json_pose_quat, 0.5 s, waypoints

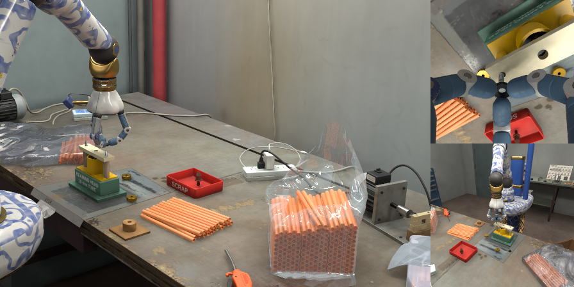R 484 153 142, -1 0 -100, 86 50 0, 12, tips 0 -15 132, 12 7 132, -12 6 132. Base. Camera -387 -1312 718, 61 72 -32, 77 -64 2
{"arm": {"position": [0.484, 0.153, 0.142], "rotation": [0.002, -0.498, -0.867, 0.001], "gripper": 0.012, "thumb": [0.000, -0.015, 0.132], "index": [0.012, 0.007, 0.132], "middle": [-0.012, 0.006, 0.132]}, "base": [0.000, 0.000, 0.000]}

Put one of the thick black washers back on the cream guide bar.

{"arm": {"position": [0.484, 0.152, 0.128], "gripper": 0.000, "thumb": [0.000, -0.010, 0.128], "index": [0.005, 0.003, 0.127], "middle": [-0.006, 0.004, 0.128]}}
